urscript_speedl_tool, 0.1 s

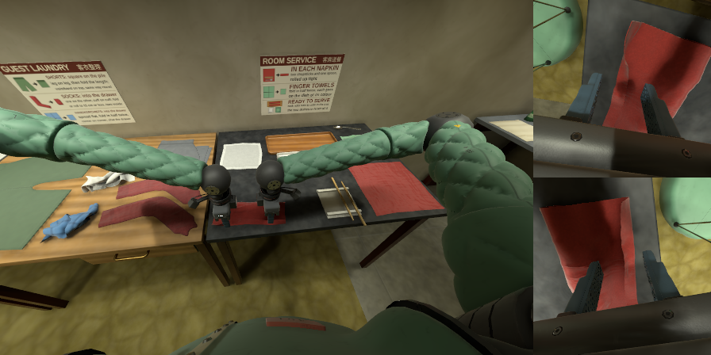R 13 580 364, 0 100 -1, 11 -1 -99, 47. L -144 580 347, 1 100 0, -11 0 99, 47. Base. Head -7 46. Camera 1432, 0 72 69, 100 0 0

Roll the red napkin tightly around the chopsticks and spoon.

speedl(in_tool([0.008, -0.105, -0.022, 0.00, 0.00, 0.00]), a=5) # right
rq_move(115) # right
speedl(in_tool([0.002, 0.113, -0.015, 0.00, 0.00, 0.00]), a=5) # left
rq_move(114) # left
set_base([0.000, 0.000, 0.00])
set_head([0.00, 0.00])
